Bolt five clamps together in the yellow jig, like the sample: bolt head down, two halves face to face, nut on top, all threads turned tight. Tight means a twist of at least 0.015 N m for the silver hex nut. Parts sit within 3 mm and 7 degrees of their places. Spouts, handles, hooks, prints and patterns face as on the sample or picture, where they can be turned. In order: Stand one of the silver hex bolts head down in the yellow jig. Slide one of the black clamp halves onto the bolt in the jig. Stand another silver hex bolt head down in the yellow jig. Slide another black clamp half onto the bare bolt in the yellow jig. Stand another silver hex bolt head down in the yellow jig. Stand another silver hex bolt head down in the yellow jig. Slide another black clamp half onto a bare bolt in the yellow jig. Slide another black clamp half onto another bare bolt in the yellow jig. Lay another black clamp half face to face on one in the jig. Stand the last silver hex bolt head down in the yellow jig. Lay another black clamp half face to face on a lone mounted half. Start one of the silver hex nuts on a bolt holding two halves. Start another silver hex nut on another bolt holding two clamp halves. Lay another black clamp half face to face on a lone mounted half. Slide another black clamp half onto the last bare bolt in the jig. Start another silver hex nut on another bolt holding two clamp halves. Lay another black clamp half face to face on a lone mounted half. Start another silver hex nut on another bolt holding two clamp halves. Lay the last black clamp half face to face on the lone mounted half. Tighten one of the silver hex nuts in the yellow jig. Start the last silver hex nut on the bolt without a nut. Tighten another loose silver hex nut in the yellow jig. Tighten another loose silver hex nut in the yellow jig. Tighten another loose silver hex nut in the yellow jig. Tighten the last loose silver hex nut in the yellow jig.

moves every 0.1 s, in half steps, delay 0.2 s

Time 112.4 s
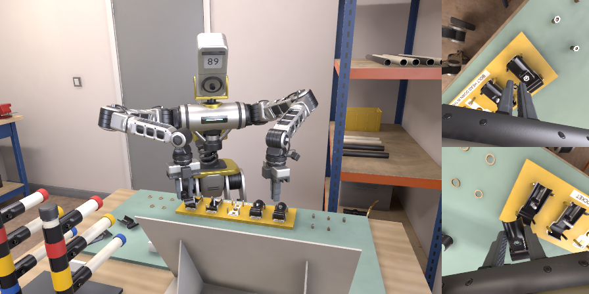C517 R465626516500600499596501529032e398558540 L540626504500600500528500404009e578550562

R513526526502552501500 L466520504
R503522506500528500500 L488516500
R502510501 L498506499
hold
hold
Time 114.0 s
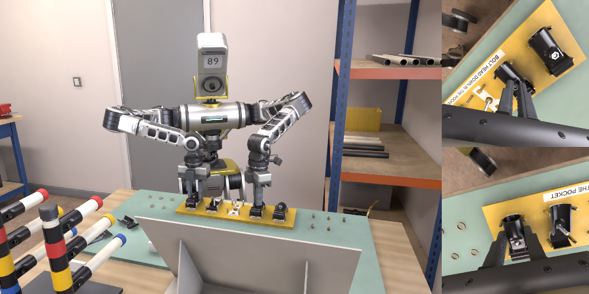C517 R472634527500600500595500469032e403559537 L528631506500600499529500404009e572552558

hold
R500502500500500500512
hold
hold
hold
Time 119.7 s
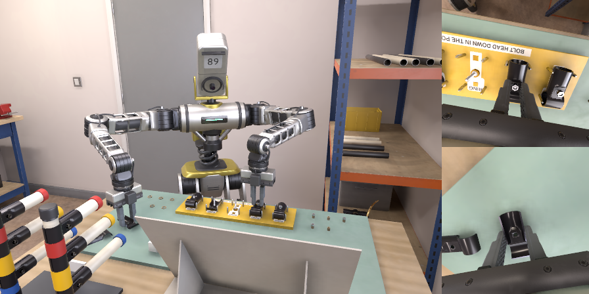C517 R416641496500600500565500576032e377569555 L528631506500600500593500463017e577567558

R512450502500502500500e502478501 L523474496500482500500
R527442505500504500500 L541484492500464500500
R548448508500508500500 L554494488500440500500e522490514
R562462511500510500500 L556498489500418500505e522492514
R570476513500514500500 L556500489500406500500e520494513
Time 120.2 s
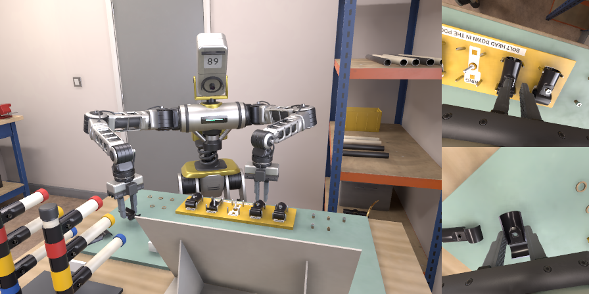C517 R418632497500600500566500575032e377565555 L532627505500600500597500477017e580565559

R573486512500520500500 L556502489500402500500e518496512
R575492513500524500500 L556500489500400500500e518500512
R575496513501526498500 L556500489500398500500e517500511
R575498513501530498500 L556500489500398500500e516496513
R576500512500536500500 L556500489500398500500e514496512
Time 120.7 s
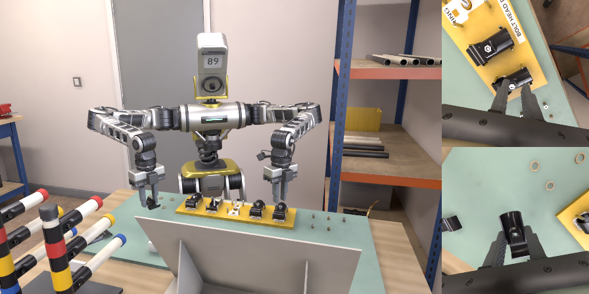C517 R437625500500600500577501564032e385561549 L548626502500600500581500559022e586564563

R576500512500540500500 L553500490500398500500e511500508
R575500513500544500500 L556500489500398500500e510498507
R575500513500546500500 L556500489500398500500e508496507
R575500513500546500500 L554500488500398500500
R575500513499544497500 L555500491500398500500
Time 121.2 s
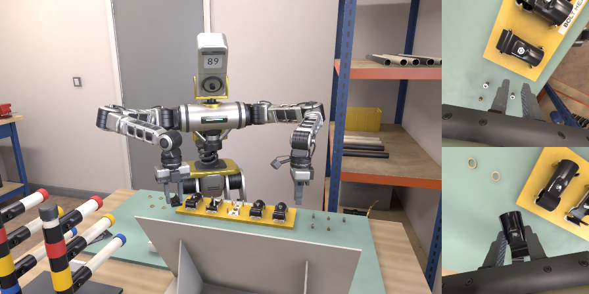C517 R458625504500600500594500534032e397558540 L563627499500600500498500600022e589563566

R575500513499542497500 L555500491500398500500
R575498513500538500500 L556500489500400500500e500498500
R575500513500532500500 L554500488500400500500
R575500513500528500500 L554500488500398500500
R575500513500524500500 L555502491500398500500
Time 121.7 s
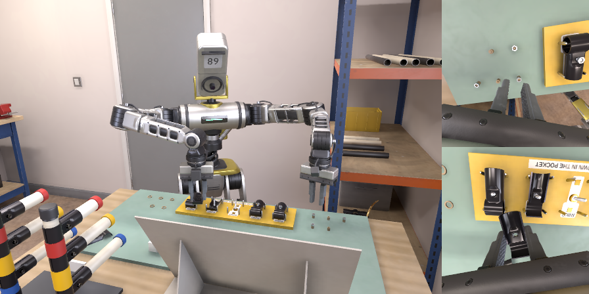C517 R478625507500600500600500495032e413556534 L578627497500600500417500556022e591564567

R575500513500520500500 L555504491500398500500
R575500513500516500500 L553510490500402500500e487506486
R573502512500512500500 L549520490500414500500
R567506511499508497500 L541526491500430500500
R544516508 L528532495500456500500
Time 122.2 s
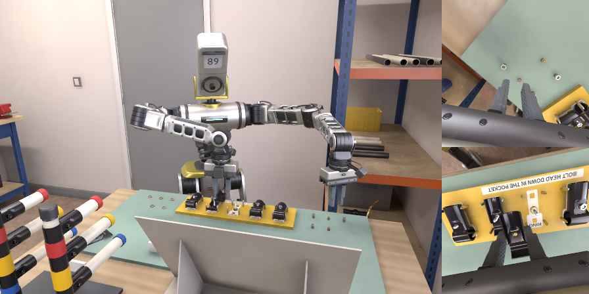C517 R499625511500600500596501473032e431556531 L593628494500600500406500465022e589566566

R520522502 L511530497501480498500
R504516500500500500500 L503518499501492498500
hold
hold
L500500500
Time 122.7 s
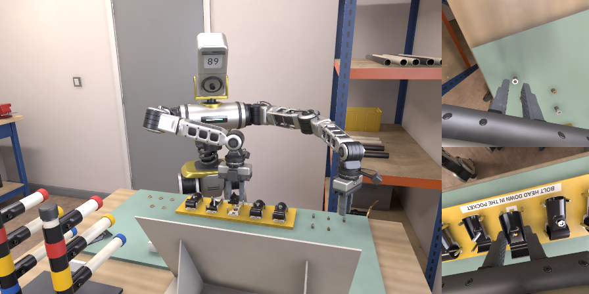C517 R509629512500600500595500470032e440559531 L599635492500600501426500433022e586571563

L500502500
R500500500 L500506500
R500502500 L500510500500502500500
R500506500 L500510500
R500508500 L500510500
R500508500 L500510500
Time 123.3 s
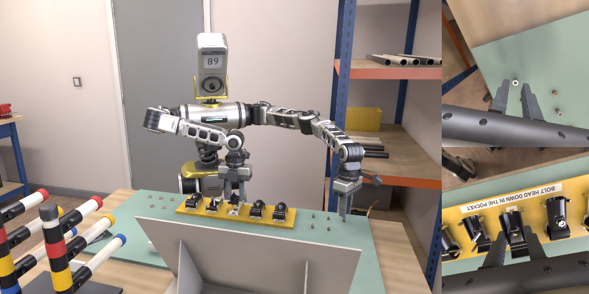C517 R509629513500600500595500470032e440559531 L599636493500600500426500433022e586571563

R500508500 L500512500
R500510500 L500510500
R500510500 L500508500
R500510500e504500500 L500506500500500500478
R500510500e504500500
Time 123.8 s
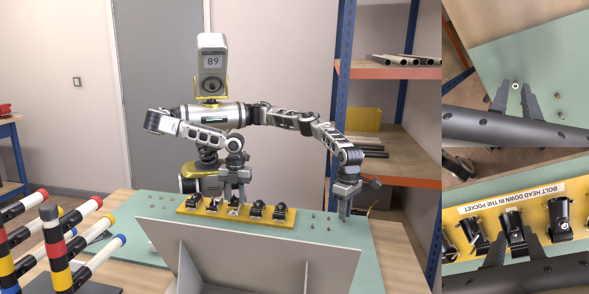C517 R509632512500600500595500470032e441560531 L599639493500600500425500433022e586573562

R502510501e504500500
R500512500e503504499
R500512500
R500510500
R499510502
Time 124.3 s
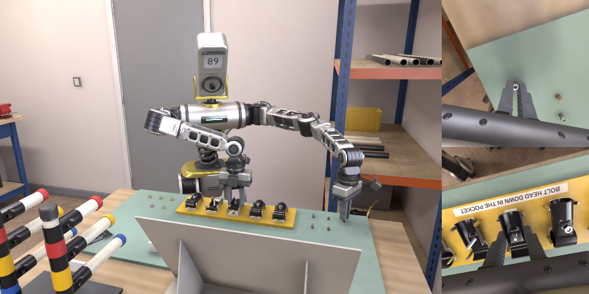C517 R509635513500600500595500470032e441561531 L599640493500600500425500433009e585573562

R499512502
R500510500
R501506498
hold
R500502500
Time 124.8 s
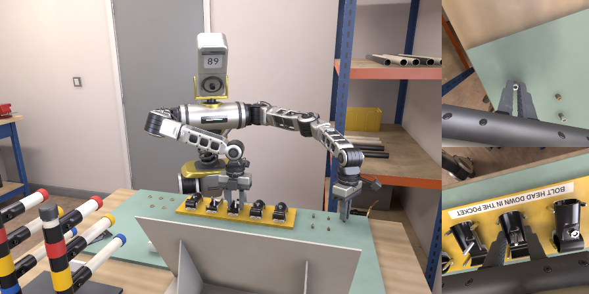C517 R509638513500600500595500470032e442563531 L599640493500600500425500433009e585573562

hold
R500502500500502500512
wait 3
R500498500 L500498500
R500486500 L500488500
R498472499 L497472501
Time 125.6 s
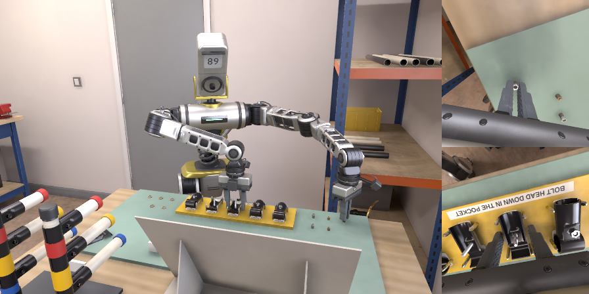C517 R509638513500600500595500469044e442563531 L599640493500600500425500433009e585573562

R489456496500496500500 L477452505500498500500
R474446493500494500504 L453440511500496500500
R444456481500488500500 L423450520500494500500e522446526
R417478473502478501500 L401468523499490502500
R402494467502466501500 L390486527502486501500
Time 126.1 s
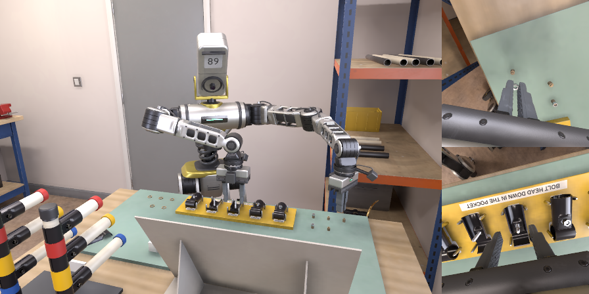C517 R506629512501600500596499471048e438558531 L594630494500600500426500432009e589567565

R400500466500456500500 L387494527502484501500
R400502466500444500500 L386498529499480502500
R399502468499434502500 L386500529499476502500e482478490
R399500468499422502500 L387502527502472501500
R400500466500412500500 L387500527502470501500
